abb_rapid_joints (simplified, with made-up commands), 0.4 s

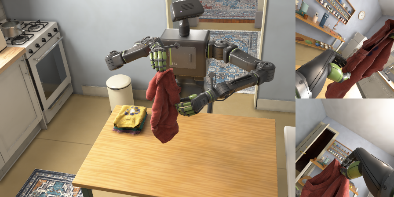R joints 97 23 -64 105 21 -67 64, 573 26 561, 80 29 -53, 49 19 85, 0, tips 15 35 124, 20 48 125, 4 49 126, -12 47 122, -28 49 109. L joints 87 56 -86 101 117 -11 49, 567 86 369, 3 -97 -25, -100 -1 -7, 24, tips 15 -26 124, 21 -65 125, 4 -65 125, -12 -66 121, -28 -70 109. Torso joints 442. Base. Camera 1893 431 1352, -77 -29 -56, -29 95 -9
T_ROB_R: MoveAbsJ [97.4,23.2,-64.4,105.4,20.6,-66.9,64.5], v10, fine, tool0;
T_ROB_R: g_MoveTo 0.0;
T_ROB_R: Set_thumb [15.0,35.1,123.6];
T_ROB_R: Set_index [20.1,48.0,124.7];
T_ROB_R: Set_middle [4.5,49.0,125.7];
T_ROB_R: Set_ring [-12.0,47.3,121.8];
T_ROB_R: Set_little [-27.5,49.0,109.5];
T_ROB_L: MoveAbsJ [86.7,55.8,-86.3,101.3,117.0,-11.4,48.8], v10, fine, tool0;
T_ROB_L: g_MoveTo 24.2;
T_ROB_L: Set_thumb [15.5,-25.5,124.4];
T_ROB_L: Set_index [21.1,-64.8,125.5];
T_ROB_L: Set_middle [4.1,-64.6,125.4];
T_ROB_L: Set_ring [-12.4,-66.0,121.3];
T_ROB_L: Set_little [-27.6,-69.6,109.4];
Set_torso [441.9];
Set_base [0.0,0.0,0.0];

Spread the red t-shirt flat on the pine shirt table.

T_ROB_R: Set_thumb [17.9,61.4,112.6];
T_ROB_R: Set_index [19.3,32.2,116.9];
T_ROB_R: Set_middle [4.9,40.4,121.0];
T_ROB_R: Set_ring [-12.5,47.4,121.7];
T_ROB_R: Set_little [-27.1,49.6,109.3];
T_ROB_L: g_MoveTo 9.8;
T_ROB_L: Set_thumb [14.5,-32.7,124.4];
T_ROB_L: Set_index [21.1,-55.8,125.6];
T_ROB_L: Set_middle [4.1,-56.5,125.5];
T_ROB_L: Set_ring [-12.4,-59.5,121.3];
T_ROB_L: Set_little [-27.7,-60.7,109.4];
Set_base [0.0,-0.2,0.0];
